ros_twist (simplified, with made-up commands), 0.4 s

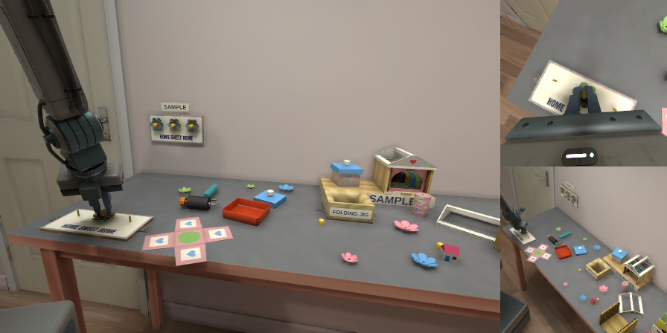R 467 -73 39, 47 5 -88, 12 -99 0, 12. Base. Camera -142 -286 294, 94 -23 -26, -23 -97 2

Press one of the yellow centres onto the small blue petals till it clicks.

twist: {linear: {x: 0.003, y: 0.001, z: -0.018}, angular: {x: 0.00, y: 0.00, z: 0.00}}
gripper: {position: 0.000}
cmd_vel: {linear: {x: 0.000, y: 0.000}, angular: {z: 0.000}}
